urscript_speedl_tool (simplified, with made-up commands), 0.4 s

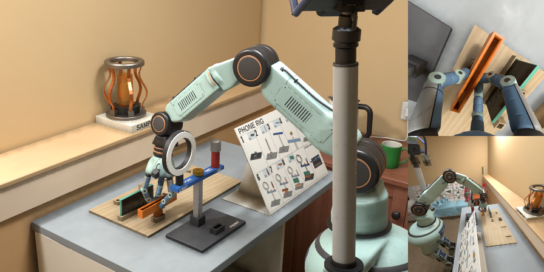R -135 793 1561, -12 98 -16, -80 0 61, 12, tips 0 -21 145, 5 9 141, -5 9 141. Base. Camera 1719, 0 34 94, 100 -1 0

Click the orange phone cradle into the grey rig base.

speedl(in_tool([0.005, 0.000, -0.026, 0.00, 0.00, 0.00]), a=5)
rq_move(206)
set_thumb([0.000, 0.000, 0.000])
set_index([0.000, 0.000, 0.000])
set_middle([0.000, 0.000, 0.000])
set_base([0.000, 0.000, 0.000])
